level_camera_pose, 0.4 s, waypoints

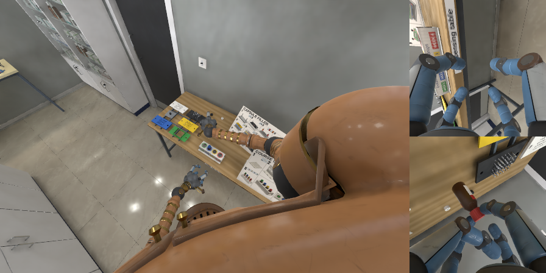R 29 919 759, -1 57 82, -1 -82 57, 0, tips 0 34 121, 19 -1 180, 0 45 179, -19 0 180. L -31 1072 349, 48 57 66, 34 58 -74, 69, tips 0 44 179, 45 0 178, 0 -45 179, -44 0 179. Base. Head -25 57. Camera 1853, 0 84 54, 100 0 0
R507730440499557582499418557000t500500500i500500500m500500500r500500500 L492768337548557566534558426069t500500500i500500500m500500500r500500500 B500500500 E500500

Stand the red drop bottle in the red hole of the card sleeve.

R514725418514557581510418557000i490500495r511500495 L492768337548557566534558426070m500499500
